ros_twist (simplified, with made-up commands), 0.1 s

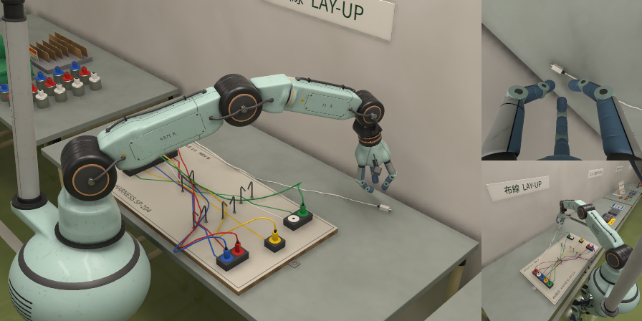R 664 -327 69, 21 -10 -97, -26 95 -16, 26, tips 0 -21 147, 19 10 147, -18 11 146. Base. Camera -595 -1138 1044, 58 63 -52, 73 -68 -1

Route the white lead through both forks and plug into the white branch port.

twist: {linear: {x: 0.000, y: 0.000, z: 0.000}, angular: {x: 0.00, y: 0.00, z: 0.00}}
gripper: {position: 0.027}
thumb: {thumb_x: 0.000, thumb_y: 0.000, thumb_z: 0.000}
index: {index_x: 0.000, index_y: 0.000, index_z: 0.000}
middle: {middle_x: 0.000, middle_y: 0.000, middle_z: 0.000}
cmd_vel: {linear: {x: 0.001, y: -0.034}, angular: {z: 0.00}}
